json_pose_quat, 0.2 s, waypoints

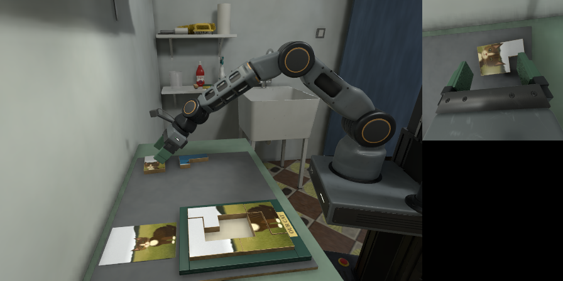R 719 100 70, 63 28 -72, 41 -91 0, 87. Camera 398 766 417, 19 -90 -39, -98 -20 -1
{"arm": {"position": [0.719, 0.100, 0.070], "rotation": [0.078, -0.907, -0.196, -0.365], "gripper": 0.087}}

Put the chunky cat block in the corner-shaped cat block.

{"arm": {"position": [0.725, 0.104, 0.062]}}
